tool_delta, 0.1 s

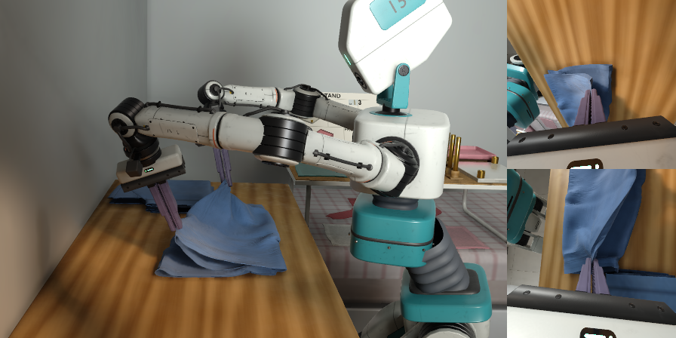R -58 411 1659, 22 92 -33, -97 24 2, 4. L -150 399 1243, 31 90 32, -94 34 -4, 2. Base. Camera 1288, 1 22 98, 100 -4 0

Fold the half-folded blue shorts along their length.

R499517509504498501496 L506519509504502498503 B500500500
